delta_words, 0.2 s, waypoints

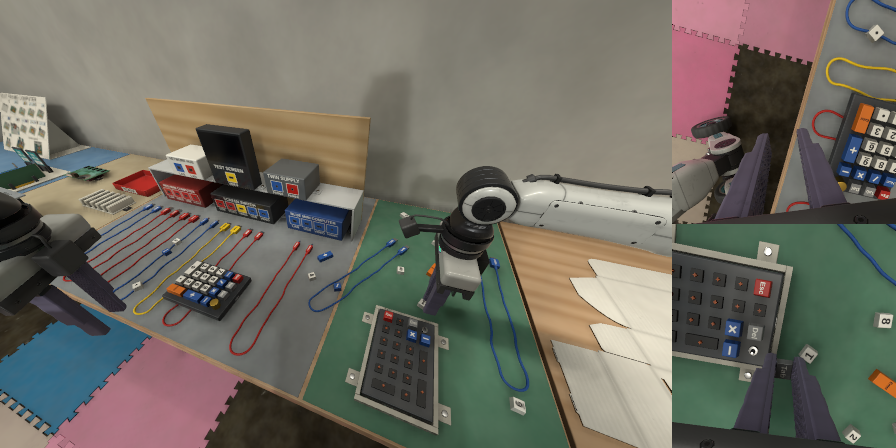R 194 415 254, 0 100 1, 30 -1 96, 17. L -380 352 191, 0 100 0, -6 0 100, 29. Base. Head -8 39. Camera 478, 0 63 78, 100 0 0

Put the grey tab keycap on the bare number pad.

R left 44 up 2 near 13 ccw 2 close 17 L right 0 tipaway 0 B500500500
